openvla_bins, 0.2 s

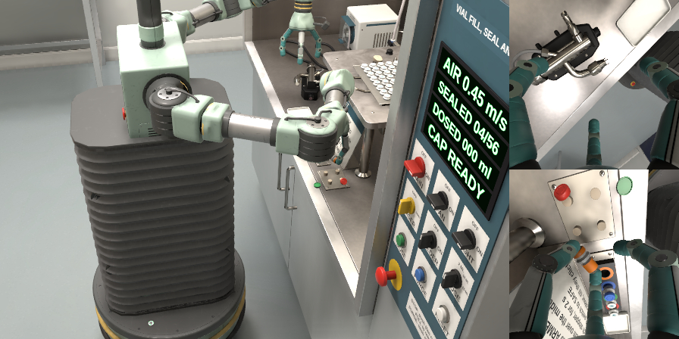R 221 -43 1736, -1 79 62, -86 -32 40, 46, tips 0 -30 154, 31 18 146, -23 16 151. L 157 -393 2028, -3 91 42, -7 41 -91, 121, tips 0 68 147, 59 -34 147, -59 -34 147. Base. Camera 1093, 1 -78 -62

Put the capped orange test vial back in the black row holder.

127 146 103 128 128 128 57 128 128 128 128 128 128 127 128 129 128 128 128 128 128 128 216 128 128 128 128 128 128 128 128 128 128 128 128
